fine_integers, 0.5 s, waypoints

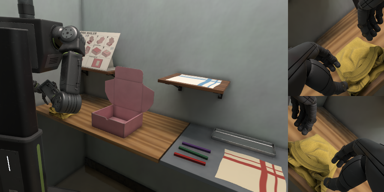R 241 -15 87, 18 10 -98, 97 -20 15, 31, tips 13 18 105, 18 61 105, 3 61 105, -11 61 102, -23 62 92. L 283 82 88, 6 -20 -98, -84 52 -16, 30, tips 13 -18 104, 17 -61 105, 3 -61 105, -10 -61 102, -23 -63 92. Base. Camera -793 -672 528, 95 11 -29, 14 -99 7
24082,-1517,8718,23908,19598,3176,3084,1298,1768,10461,1759,6106,10535,304,6119,10511,-1073,6094,10238,-2336,6249,9173,28315,8193,8794,14829,-27009,3264,3003,1272,-1814,10436,1734,-6072,10530,315,-6082,10486,-1041,-6097,10220,-2313,-6255,9200,0,0,0

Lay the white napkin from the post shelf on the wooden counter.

25964,-2282,8638,24059,19856,2965,1539,1306,2606,10463,1758,5242,10540,305,5256,10517,-1074,5060,10245,-2348,5379,9176,30075,7583,8703,14686,-26947,2737,1639,1279,-2552,10438,1733,-5211,10536,316,-5396,10489,-1041,-5234,10224,-2321,-5460,9202,8,16,1
